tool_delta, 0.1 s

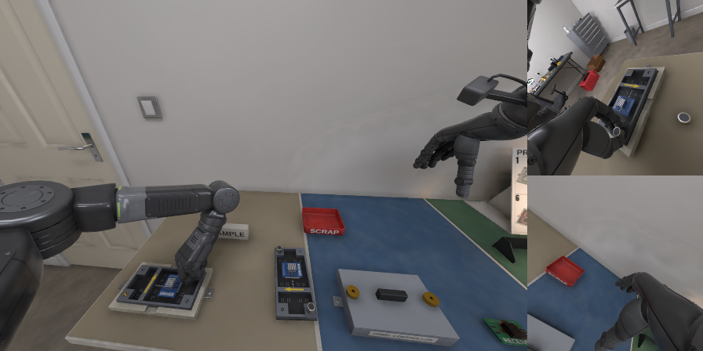R 368 189 334, 0 100 0, 10 0 100, 96, tips 15 -12 123, 21 106 124, 4 106 125, -13 107 122, -28 104 102. L -186 455 300, 0 100 0, 65 0 76, 8, tips 16 -33 124, 24 -58 125, 6 -56 125, -10 -43 56, -22 -42 51. Base. Camera 499, -1 48 88, 100 2 0

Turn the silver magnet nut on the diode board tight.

R500500500 L501500500500500498501t500501500i500500499m501499500r500501500l501501501 B500500500
